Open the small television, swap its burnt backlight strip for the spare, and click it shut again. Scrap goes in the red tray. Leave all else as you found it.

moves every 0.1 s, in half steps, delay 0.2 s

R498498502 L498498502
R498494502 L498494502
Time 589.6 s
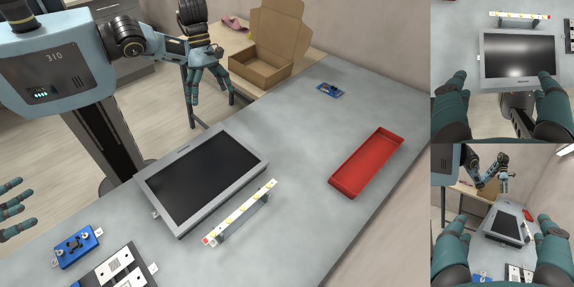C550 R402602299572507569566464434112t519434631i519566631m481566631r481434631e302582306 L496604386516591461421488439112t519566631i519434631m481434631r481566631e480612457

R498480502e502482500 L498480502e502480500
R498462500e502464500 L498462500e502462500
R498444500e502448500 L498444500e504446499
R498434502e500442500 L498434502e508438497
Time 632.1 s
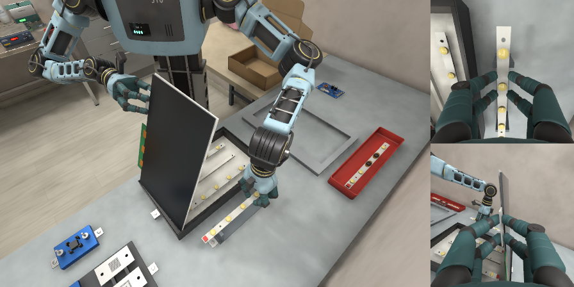C550 R457592361576507435441465427000t519493630i519505630m481507630r481495630e348604431 L529646324500600500565500424013t519515630i519486629m481486630r481515630e560584394

L451484594
L431494597502500500500
L423500598
L419504597
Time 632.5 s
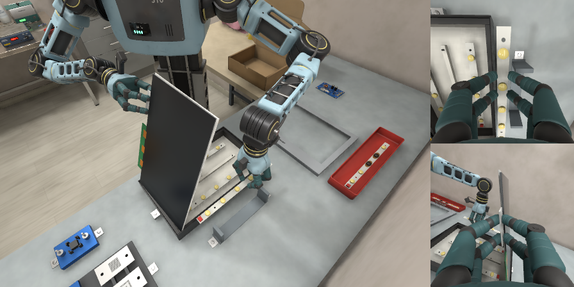C550 R457592361576507435441465427000t519493630i519505630m481507630r481495630e348604431 L524642337500600499565500424013t519515630i519486629m481486630r481515630e566581400

L418508593
L422520580
L429534561
L441544536
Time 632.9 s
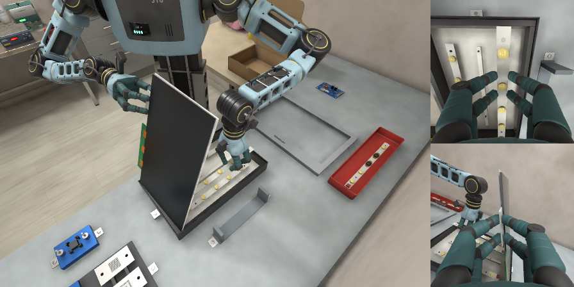C550 R457592361576507435441465427000t519493630i519505630m481507630r481495630e348604431 L511643352500600499565499424013t519515630i519486629m481486630r481515630e568582403

L456548514
L470544503
L479536497
L487522498
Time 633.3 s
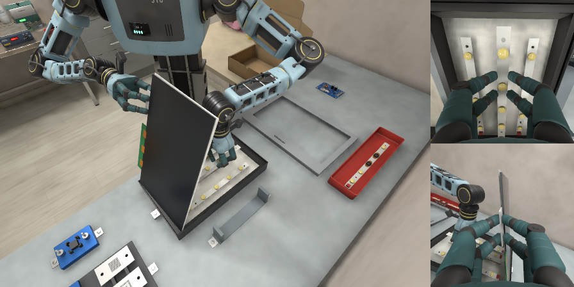C550 R457592361576507435441465427000t519493630i519505630m481507630r481495630e348604431 L502650357500600500565500424013t519515630i519486629m481486630r481515630e565587402

L494512499
hold
hold
hold
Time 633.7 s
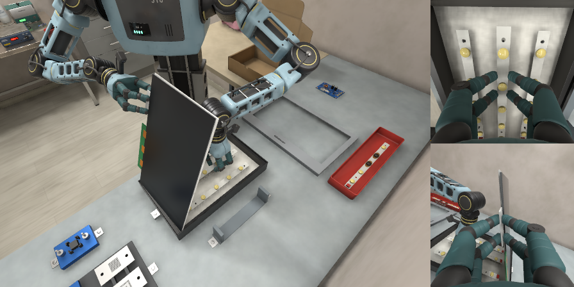C550 R457592361576507435441465427000t519493630i519505630m481507630r481495630e348604431 L500654357500600500565500424013t519515630i519486629m481486630r481515630e562590401

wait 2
L498500500498500500500
L498504500496498503500
L498506500
L500508500
L500508500
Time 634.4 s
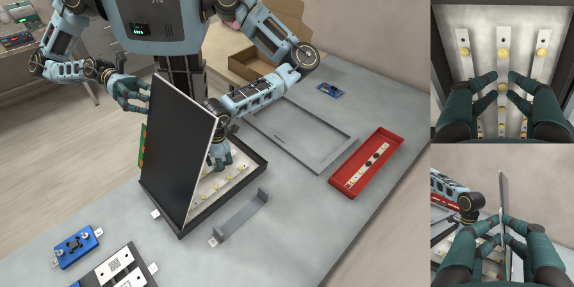C550 R457592361576507435441465427000t519493630i519505630m481507630r481495630e348604431 L500654357499600499565500424013t519515630i519486629m481486630r481515630e562590401

L500508502
L498506502
L498506502
hold
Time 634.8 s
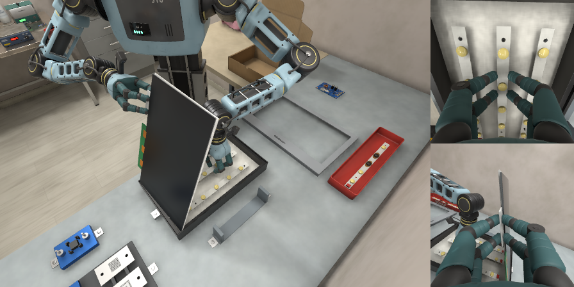C550 R457592361576507435441465427000t519493630i519505630m481507630r481495630e348604431 L500656356499600499565500424013t519515630i519486629m481486630r481515630e562590401

L500504502t500496499i500508498m500509497r500491497
Lt500498499i500503499m500503499r500497499
Lt500501500i500499500m500499500r500501500
Lt500501500i500499500m500499500r500501500
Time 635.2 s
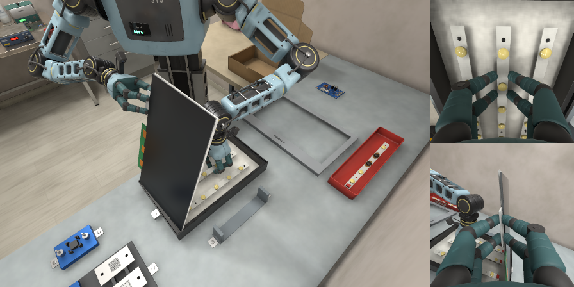C550 R457592361576507435441465427000t519493630i519505630m481507630r481495630e348604431 L500657357499600499565500424014t519515630i519486630m481486630r481515630e562591402

hold
L500498500
hold
hold
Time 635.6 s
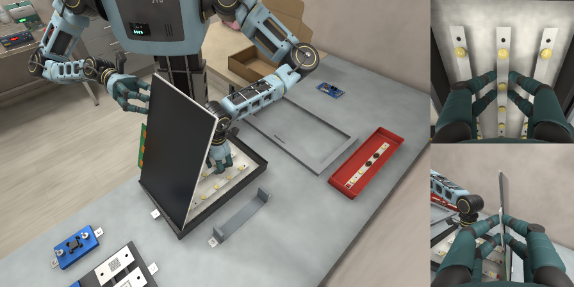C550 R457592361576507435441465427000t519493630i519505630m481507630r481495630e348604431 L500657357499600499565500424017t519517630i519484630m481484630r481517630e562591402

hold
L500492502502502498500i500500499
L500486500
L500480500502502498500i500501499
L500480500502498498500
L507482495502486498500t500501500i500498501m500498500r500502500
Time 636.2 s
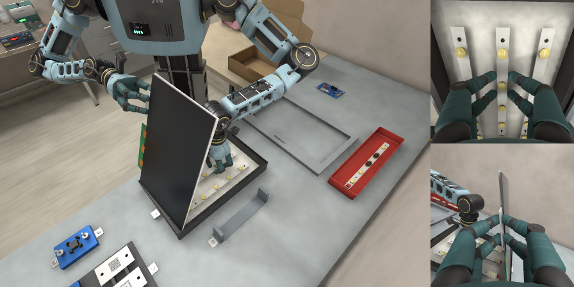C550 R457592361576507435441465427000t519493630i519505630m481507630r481495630e348604431 L500656357499600499565500424017t519517630i519484629m481484630r481517630e562591401

L514488489500474500500t500502501i500497502m500497501r500502501
L520494486500464500500i500497502m500497501r500503501
L522502488500462500500t500502501i500497501
L517508491500472500500m500498500
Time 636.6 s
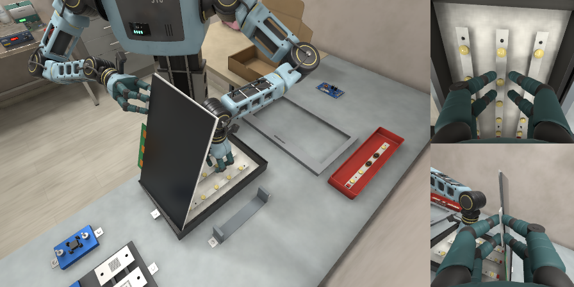C550 R457592361576507435441465427000t519493630i519505630m481507630r481495630e348604431 L501653356500600500569500428019t519518630i519483630m481483630r481518630e562590401

Rt499521487i501482491m500468475 L511514494500484500500
L504518499m500499500
L500520502
L500524502
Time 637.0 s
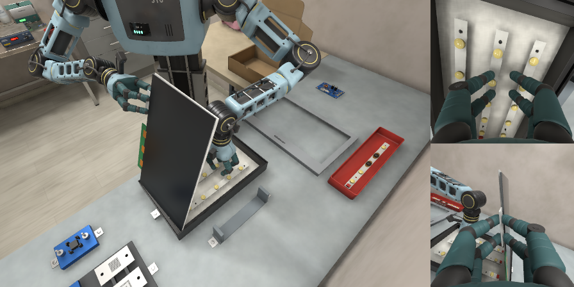C550 R457592361576507435441465427000t519493630i519505630m481507630r481495630e348604431 L504654354500600500580500440023t519519631i519480631m481480631r481519631e563590402

L502526500i500499501m500499501
L502522500
Li500498502m500498502
Li500497502m500497502
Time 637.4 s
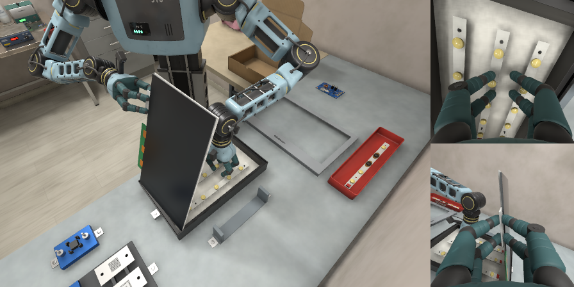C550 R456592361576507435441465427000t518493630i519505630m481507630r481495630e348604431 L504655354499600500581501441022t519519631i519482630m481482630r481519631e563590402

L504520499
L504512499i500496503m500496503
L504502499i500495503
L502492500497502496500i500495503m500495503
L496482503497506496500
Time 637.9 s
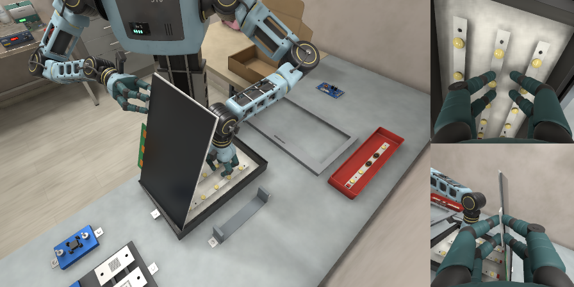C550 R456592361576506435441465427000t518493630i519505630m481507630r481495630e348604431 L504655354499600501581501441021t519519631i519482630m481482630r481520631e563590402

L487474508498518498500i500496502
L480470514500530498500i500499500m500500499
L478474516500534500500i500502499m500502499
L482482515500532500500
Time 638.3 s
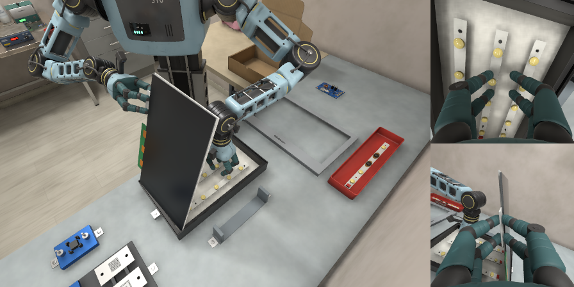C550 R457592361576507435441465427000t518493630i519505630m481507630r481495630e348604431 L504653354500600500579500439026t519520631i519478633m481478633r481520631e563590401

L488490512500524500500i500502499
hold
L497498505500508500500
hold
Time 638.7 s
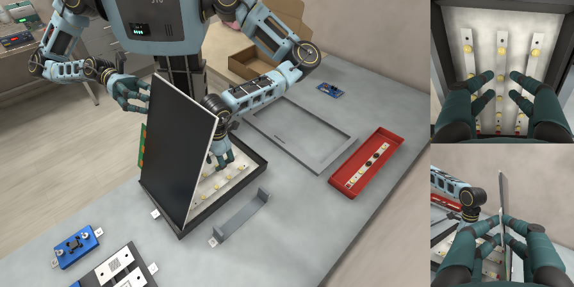C550 R456592361576507435441465427000t518493630i519505630m481507630r481495630e348604431 L501650356500600500567500426024t519520631i519479632m481479632r481520631e563589401

hold
hold
hold
L505480505500498500500t500504500i500497499m500498499r500504500
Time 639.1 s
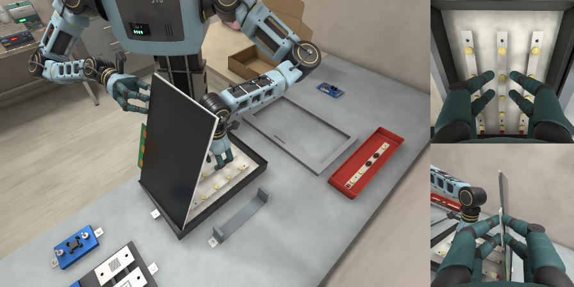C550 R457592361576507435441465427000t518493630i519505630m481507630r481495630e348604431 L500650357500600500564500423024t519520631i519480631m481479632r481520631e562589401

L512458510500496500500t500506500i500495499m500495499r500506500
L529442517500486500500t500515500i500486500m500486500r500515500
L547440525500474500500m500487500
L559454526500464498500
R500502502500500502500 L566472527502458498500
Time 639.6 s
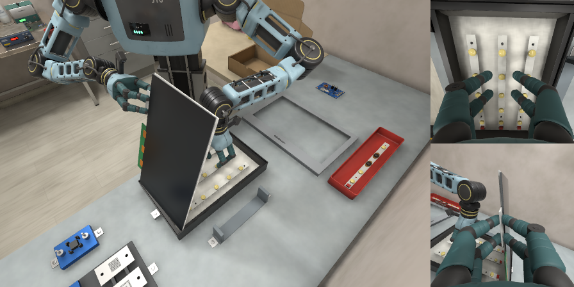C550 R456592361576507435441465427000t518493630i519505630m481507630r481495630e348604431 L502645358500600500566500425036t519527631i519474631m481474631r481526631e565586402

R510506509499500504500 L567486525502454498500
R519512517493500509500 L567492525502452498500
R533524529488500514500 L567496525502452498500i500499500
R545534539485500521500 L567496525500452498500
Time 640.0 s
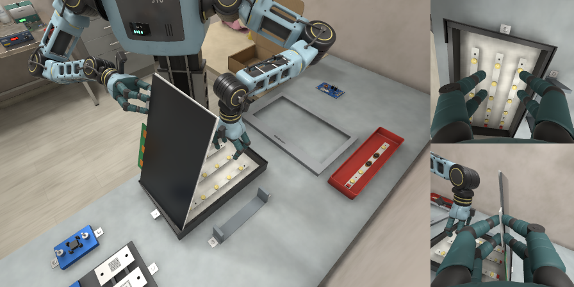C550 R457592361576507435441464428000t518493630i519505630m481507630r481495630e348604431 L512639362501600500581499441053t519535631i519466631m481465631r481535631e572577408

R557548547480500526500 L567496527500452498500
R564560552477500530500 L566498527500452498500
R566572554475500533500e557548523 L564500530502452498500
R566580552473502533500e557544527 L562504530502452498500
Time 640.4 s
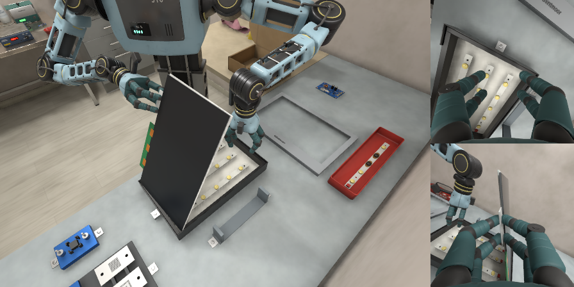C550 R463597367575508434445453431000t518492630i519505629m481507630r481495630e353609432 L523638366502600500594498465054t519535631i519465631m481465631r481535631e577567416

R561586546473502533500e556540529 L560506530502452498500
R556590545473500535500e552536534 L558508533500452498500
R550594542473500535500t501522487i500484492m500467474r500528480e549532536 L555510537500452498500
R545600537473500535500e547528537 L551512540500452498500
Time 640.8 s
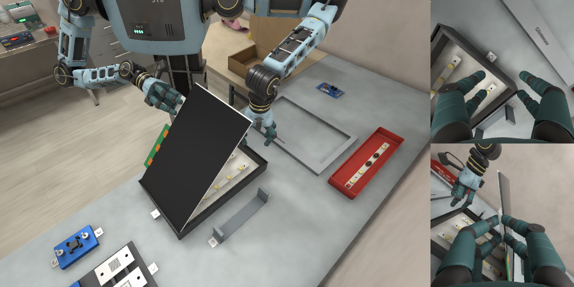C550 R474609376573511432455434440000t518492630i519504629m481507630r481495630e363617437 L534639371503600501600497492054t519535631i519465631m481465631r481535631e579555423

R538604532473500535500e543522535 L549514540502452498500e496454533
R531606527473500535500e540520534 L549516540502452498500
R526606522473500535500r500527481e538516530 L550516542500452498500
R521602515475500533500e537514524 L549516540500454498500
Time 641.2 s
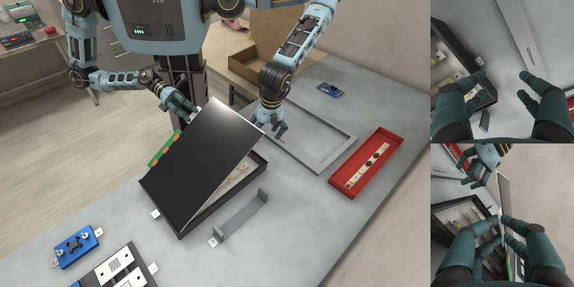C550 R482624382570514430470417453000t519492630i519504629m481508630r481496630e370622443 L543640377503600501598497519054t519535631i519465631m481465631r481535631e579545428

R514594510478500528500e531510517 L547516541500454498500
R509582505482500525500e528508509 L545516539502456498500
R504568501485502521500e523506504 L540522534502460498500
R502556498487502516500 L533528529502466498500
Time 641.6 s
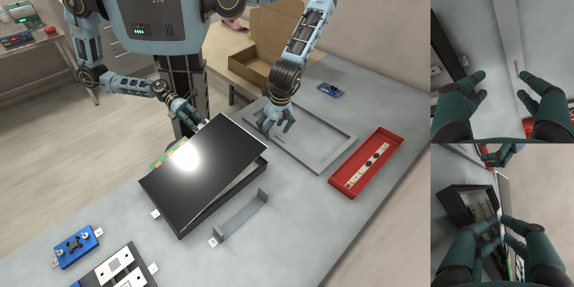C550 R486640386568516428487407467000t519491630i519504629m481508630r481496630e376624448 L551643384503600502590496544054t519535631i519465631m481465631r481535631e578538433

R499544496489500518500 L521534519500478498500
R502536498491498520500t500518491i500488495m500473483r500521487 L512534512500488498500
R498522502495498521500t500506497i500496498m500490495r500507496 L503526508
R498510502497498519500t500499500i500501500m500501500r500499500 L501514504
